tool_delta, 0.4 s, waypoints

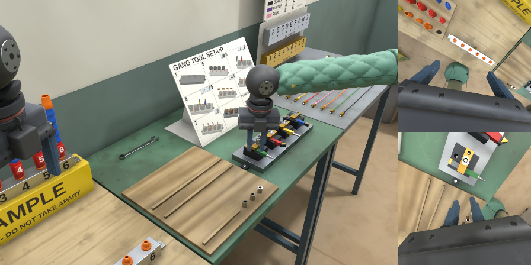R 167 589 859, 0 100 0, 100 0 -2, 25. L -257 352 396, 0 100 0, 39 0 92, 110. Camera 1559, 0 53 85, 100 0 0

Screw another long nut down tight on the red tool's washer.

R446486500500500421500 L500500500500500500500
